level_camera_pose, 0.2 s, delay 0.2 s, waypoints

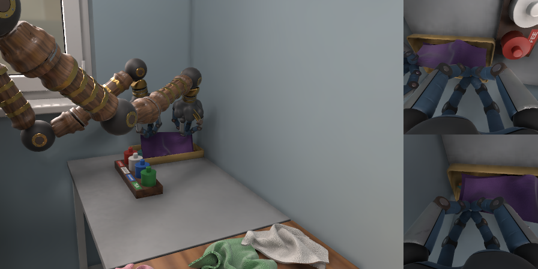R -54 441 1465, -7 89 45, -95 -20 25, 8, tips 0 -15 176, 13 -1 174, -1 12 174, -11 1 174. L -210 429 1385, 11 96 28, -29 29 -91, 6, tips 0 14 176, 12 2 174, -1 -12 175, -11 -1 174. Base. Camera 1341, 1 30 96, 100 -3 0
R486610616493589545405480525008t500500500i500500500m500500500r500500500 L448607596511596528471529409006t500500500i500500500m500500500r500500500 B500500500

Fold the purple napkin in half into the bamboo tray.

R488612613493590544405481526000t500504498i494501497m501495497r504500498 L450610592510596526471527408000t500497498i495498497m501505497r506501497
